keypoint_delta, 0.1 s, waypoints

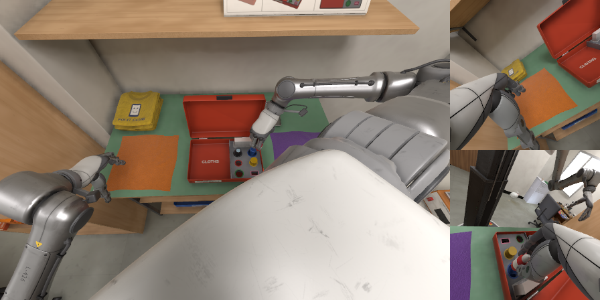R 142 601 381, -2 100 0, -70 -2 -72, 16, tips 15 32 134, 26 64 136, 7 63 135, -11 47 60. L -349 521 196, 0 100 0, 7 0 -100, 104, tips 9 10 133, 25 -112 135, 6 -113 135, -11 -113 131. Base. Head -40 60. Camera 712, 0 86 50, 100 0 0

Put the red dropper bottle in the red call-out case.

R457510476489499489510499510t501515496i498491497m499495498r500499500 L499501500501499500501499500 B500500500 E502499
